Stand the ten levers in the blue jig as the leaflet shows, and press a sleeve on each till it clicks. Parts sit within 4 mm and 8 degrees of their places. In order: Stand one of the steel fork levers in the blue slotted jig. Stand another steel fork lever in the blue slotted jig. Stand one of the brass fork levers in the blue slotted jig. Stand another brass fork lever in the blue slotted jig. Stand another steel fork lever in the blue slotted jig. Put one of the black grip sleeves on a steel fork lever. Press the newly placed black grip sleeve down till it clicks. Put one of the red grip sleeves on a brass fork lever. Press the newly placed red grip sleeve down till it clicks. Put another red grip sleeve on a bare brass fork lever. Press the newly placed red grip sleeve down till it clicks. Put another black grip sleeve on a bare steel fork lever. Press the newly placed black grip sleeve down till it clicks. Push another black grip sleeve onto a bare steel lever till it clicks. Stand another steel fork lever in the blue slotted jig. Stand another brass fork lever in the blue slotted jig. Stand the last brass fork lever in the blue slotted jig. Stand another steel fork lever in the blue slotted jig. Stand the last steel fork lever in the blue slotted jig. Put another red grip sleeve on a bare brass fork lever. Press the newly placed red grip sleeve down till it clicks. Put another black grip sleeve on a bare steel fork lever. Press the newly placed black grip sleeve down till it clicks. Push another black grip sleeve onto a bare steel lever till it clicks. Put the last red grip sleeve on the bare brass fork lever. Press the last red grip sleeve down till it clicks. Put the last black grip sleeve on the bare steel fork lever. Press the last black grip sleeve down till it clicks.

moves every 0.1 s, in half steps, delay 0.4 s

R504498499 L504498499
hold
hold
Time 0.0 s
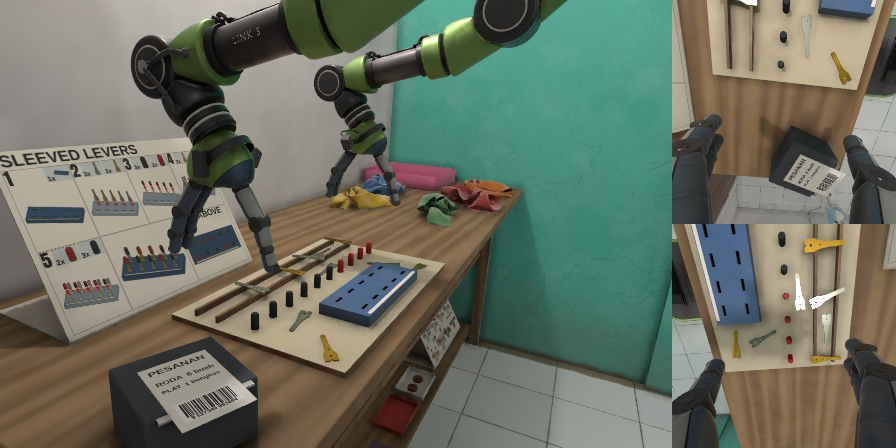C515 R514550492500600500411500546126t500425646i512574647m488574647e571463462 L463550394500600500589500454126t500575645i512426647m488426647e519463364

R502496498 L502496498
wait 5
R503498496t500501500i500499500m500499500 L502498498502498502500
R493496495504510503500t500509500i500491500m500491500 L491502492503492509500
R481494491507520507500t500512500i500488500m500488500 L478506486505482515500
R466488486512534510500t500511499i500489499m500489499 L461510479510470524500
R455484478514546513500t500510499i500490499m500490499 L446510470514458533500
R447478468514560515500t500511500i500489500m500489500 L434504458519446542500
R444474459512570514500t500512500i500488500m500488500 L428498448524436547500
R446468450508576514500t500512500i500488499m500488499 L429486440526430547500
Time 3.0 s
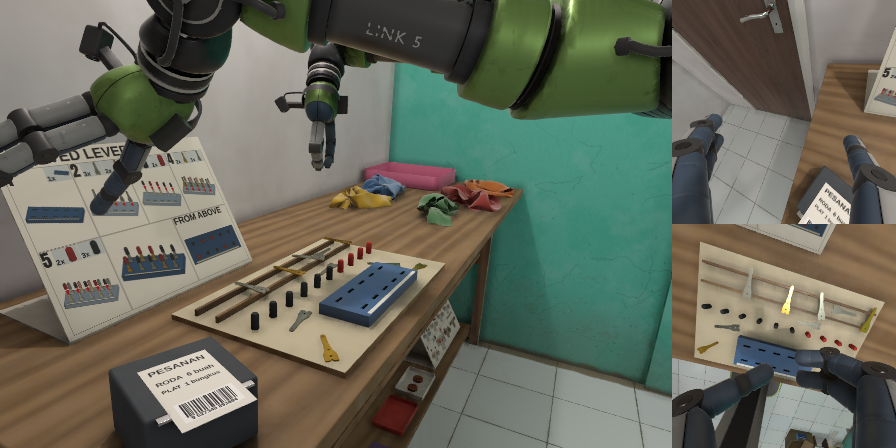C515 R492533462500600501512499599016t500484626i512517629m488517629e576472451 L436520349424564488513533594126t500575645i512426647m488426647e562489335

L554404451547464523500
Rt500499500 L548420462539470519500
L540434471529478518500
L530452479522484512500
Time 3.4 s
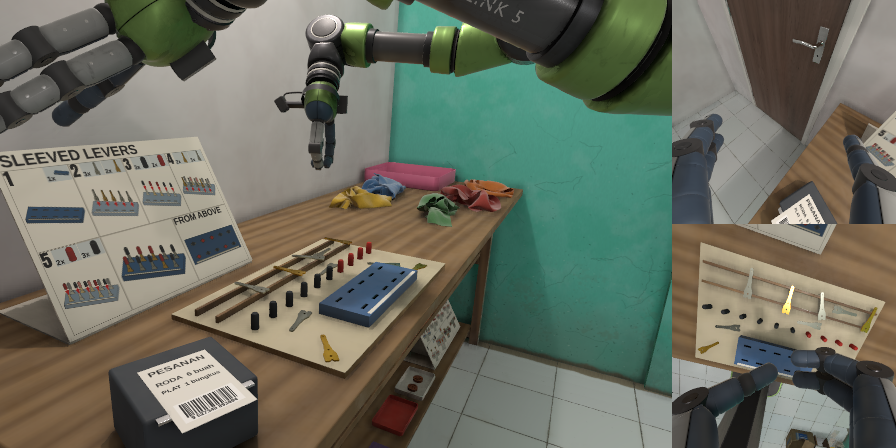C515 R492533462500600500512500599015t500484629i512516630m488516630e575471451 L443502337420557482480502598126t500575645i512426647m488426647e575491334

L521466485515490509500
L514480492509494506500
hold
hold
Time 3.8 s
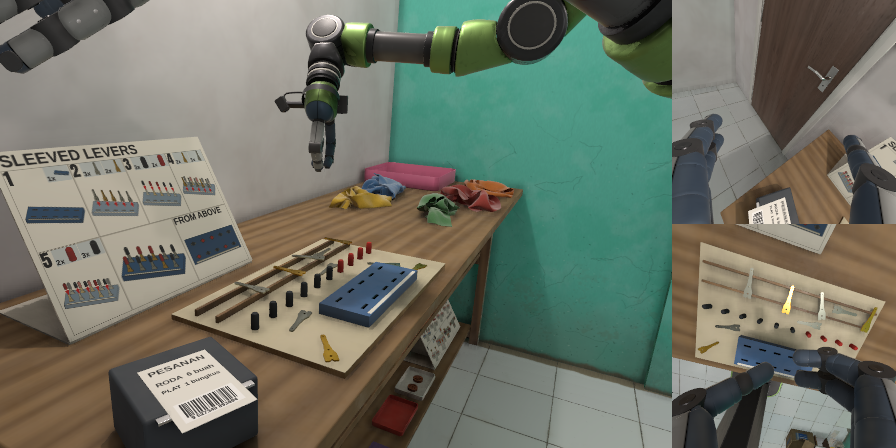C515 R492533462500600500512500599018t500482630i512517630m488517630e575471451 L451488329417552480463476590126t500575645i512426647m488426647e585490335

hold
hold
hold
hold
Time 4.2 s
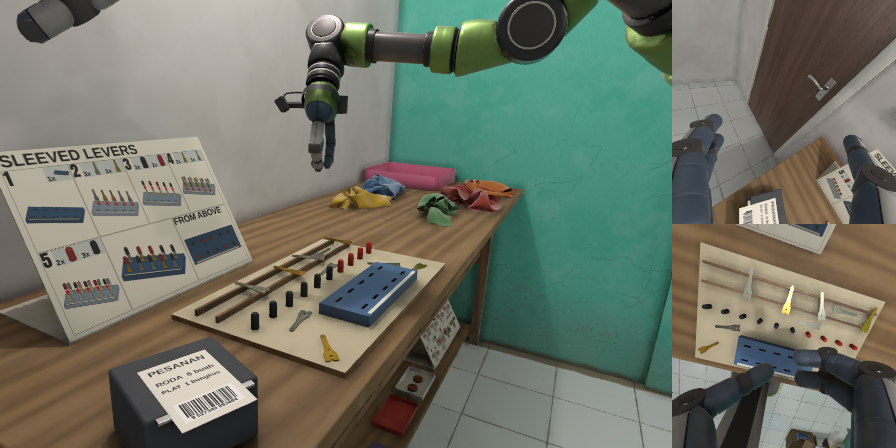C515 R492533462500600500512500599018t500481630i512517630m488517630e575471451 L453484328416551480461468586126t500575645i512426647m488426647e588490335

R504496499 L504498499
hold
hold
R504498501
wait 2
B503498500
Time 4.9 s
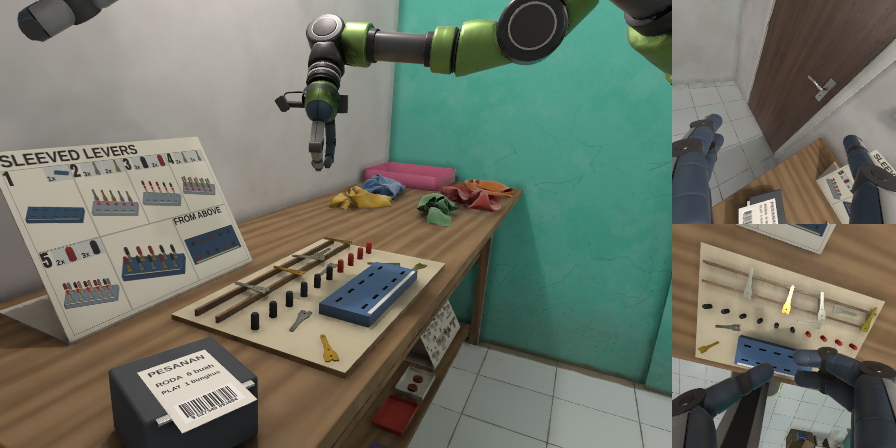C515 R492532462500600500512500599018t500481630i512517630m488517630e575472451 L453484328416550480461468586126t500575645i512426647m488426647e588490335

B513490499
L502498502 B525481498
B535474497
B540470497
B540470497
B533475497
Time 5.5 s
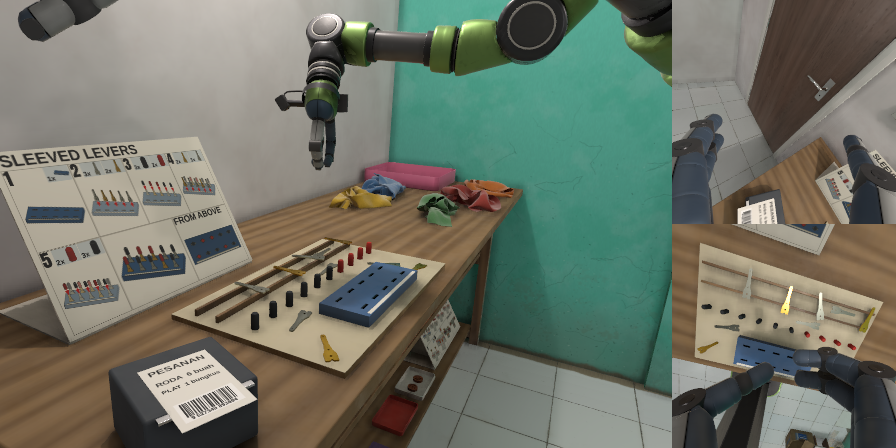C515 R491532463500600501512499599018t500481630i512517630m488517630e574472453 L453484329416550481461467586126t500575645i512426647m488426647e587490338

B522483498
B509493500
hold
hold
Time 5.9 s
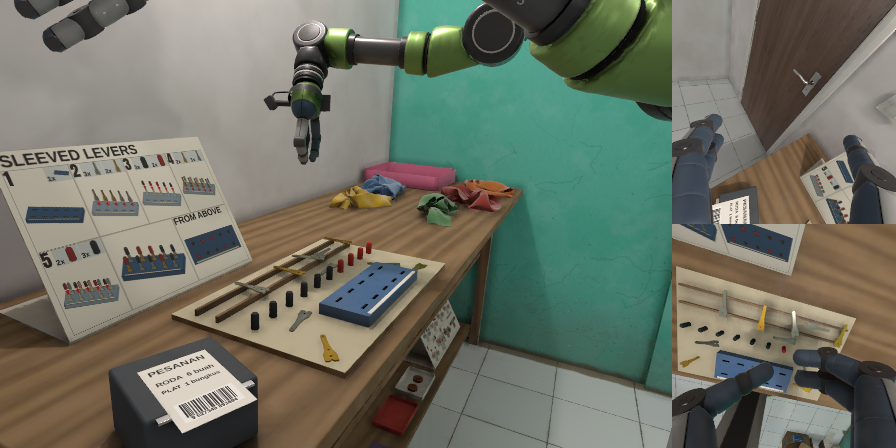C515 R482533485500600500513500599018t500481630i512517630m488517630e566471472 L443484352416550481461468587126t500575645i512426647m488426647e578490357

hold
hold
hold
hold
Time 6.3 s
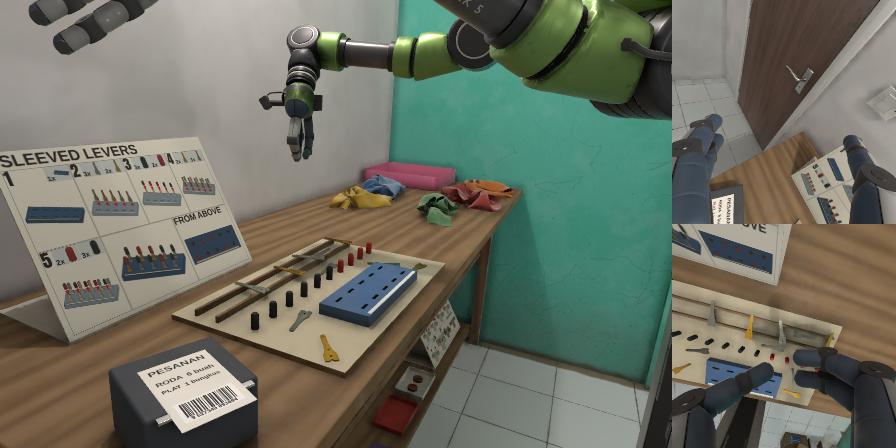C515 R480533492500600500514500599018t500481630i512517630m488517630e565472478 L440483358416550481462468587126t500575645i512426647m488426647e575490364

hold
hold
hold
hold
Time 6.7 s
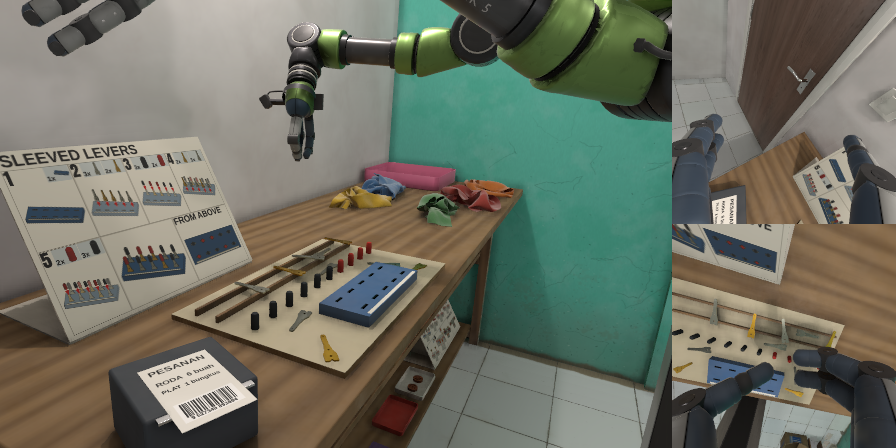C515 R480533491500600500514500599018t500481630i512517630m488517630e563471479 L440484357416550481462468587126t500575645i512426647m488426647e575490363

hold
hold
R502500502 L502500502
R504504501e498506500 L504504501e498506500
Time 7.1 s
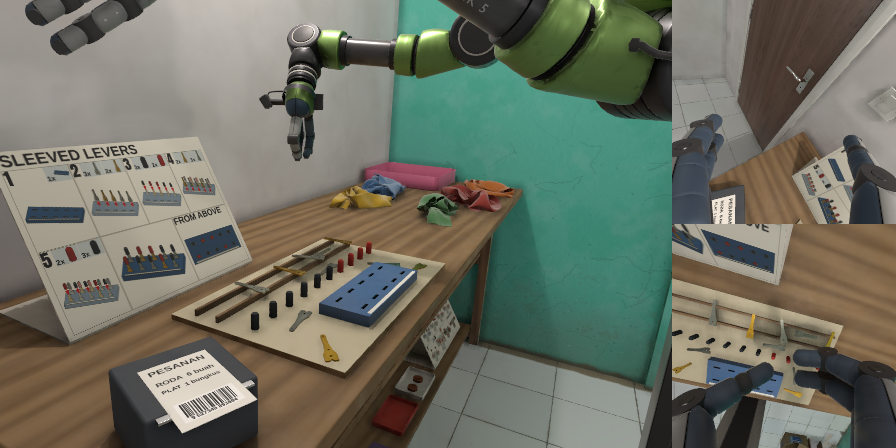C515 R480532491500600500514500599018t500481630i512517630m488517630e564472479 L440483357416550481462468587126t500575645i512426647m488426647e575490363

R504514499e498516500 L504514499e498518500
R504530499e498530502 L505530497e498532500
R502546498e498542502 L502544498e498544500
R502558500e496548501 L502558500e500552500
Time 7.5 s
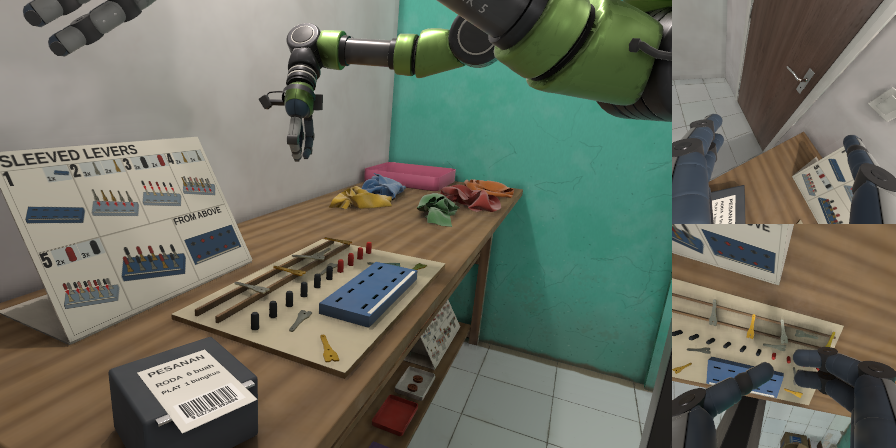C515 R480533491500600500514500599018t500481630i512517630m488517630e564471479 L440484357416550481462468587126t500575645i512426647m488426647e575490363

R500564500e496552501 L502564500e502554500
R502560500e498552502 L502562500e502556500
R502556500e498552502 L504556499e500554500
R504552499e498552502 L504554499e498554500
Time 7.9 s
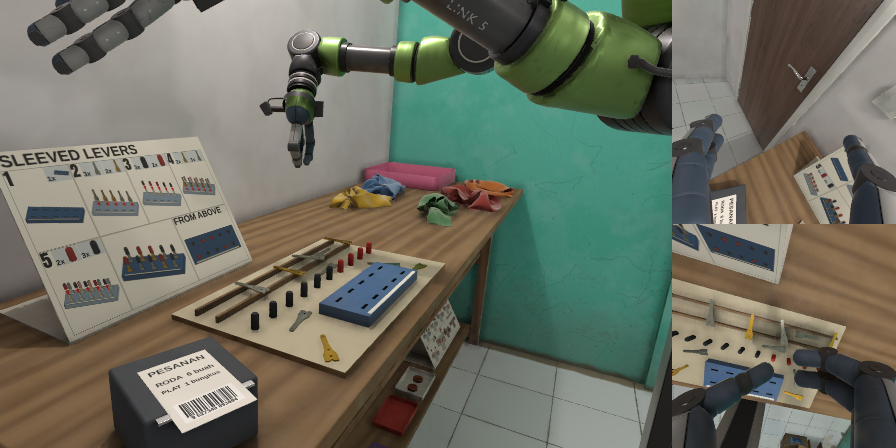C515 R480537491500600500514500599018t500481630i512517630m488517630e564476479 L440488357416550481462468587126t500575645i512426647m488426647e575494363

R502552498e498552502 L504554499e498554500
R502554498e498552502 L502554500e498554500
R502552500e498552502 L502550500e496554499
R502550500e498552502 L502550500e496554499
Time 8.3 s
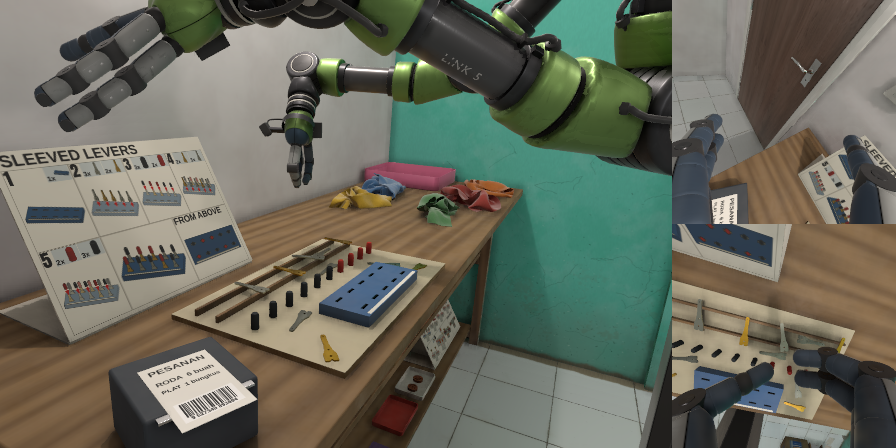C515 R480547491500600500514500599018t500481630i512517630m488517630e564485479 L440498357416550481462468587126t500575645i512426647m488426647e575503363

R502550500e498552502 L502548500e496554499
R502552500e498552502 L502552500e498554500
R502552500e498552502 L502552500e498554500
R502552500e498552502 L502552500e498554500
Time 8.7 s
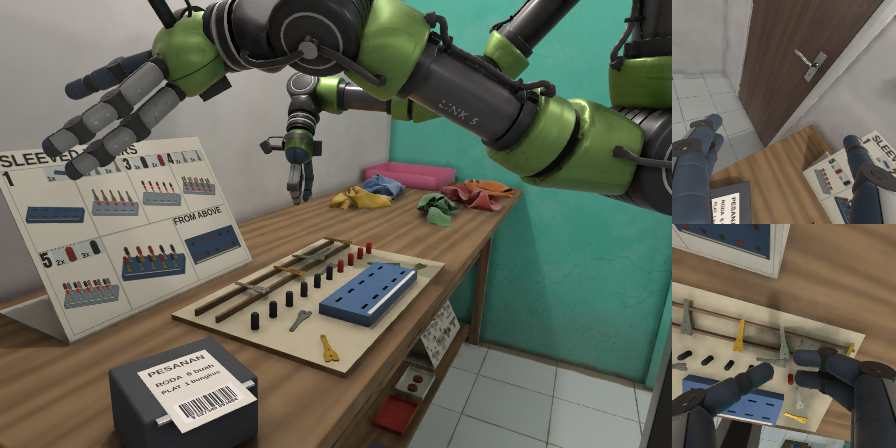C515 R480557491500600500514500599018t500481630i512517630m488517630e564494479 L440508357416550481462468587126t500575645i512426647m488426647e575512363

R502552500e498552502 L502552500e498554500
R502548500e498552500 L502548498e496554499
R502538498e500552500 L502538498e494554499
R502522498e500536500 L502522498e494538499
